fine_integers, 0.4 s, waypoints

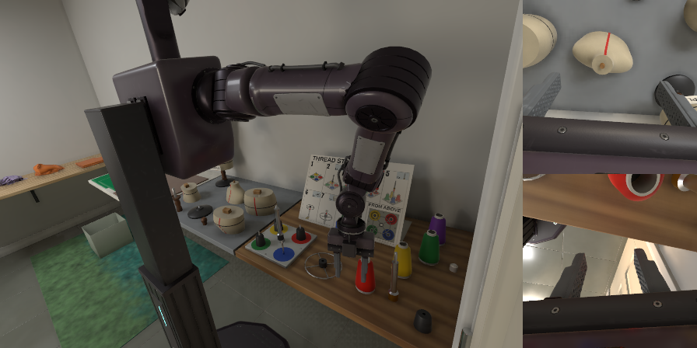R 199 -411 114, -15 -5 -99, 33 -94 0, 54. L 446 422 292, 0 0 -100, 0 100 0, 110. Base. Camera -304 -656 645, 64 67 -37, 68 -72 -14
19916,-41091,11361,30659,5204,-2389,5370,44590,42160,29224,3,-31397,-5,11000,0,0,0

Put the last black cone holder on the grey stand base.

23784,-56238,9405,29908,7910,-2305,5370,44595,42150,29231,3,-31398,-14,11000,16,11,3
